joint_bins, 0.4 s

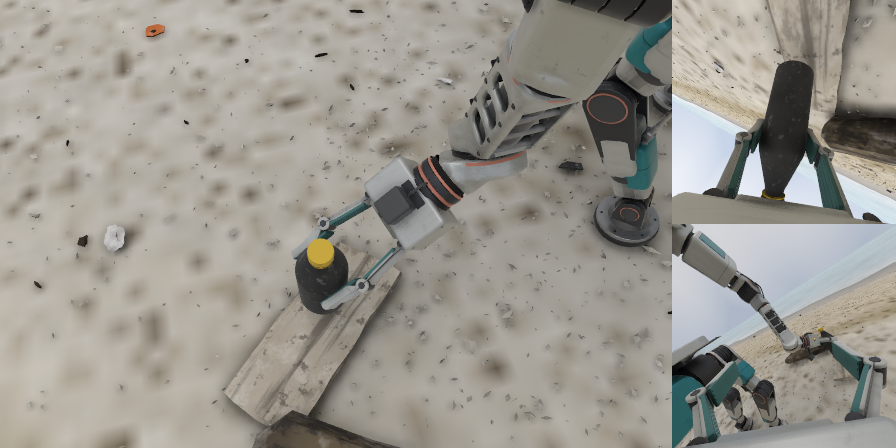R joints 62 12 -48 65 -93 90 -116, 473 78 452, -40 91 -7, 88 36 -33, 144. L joints 45 37 -72 58 123 73 -28, 441 563 169, 53 62 -58, -84 44 -30, 64. Torso joints 42. Camera 147 908 864, 37 -48 -80, -85 -52 -7

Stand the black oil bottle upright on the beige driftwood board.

128 128 128 128 128 128 128 255 137 108 119 81 117 112 106 106 128
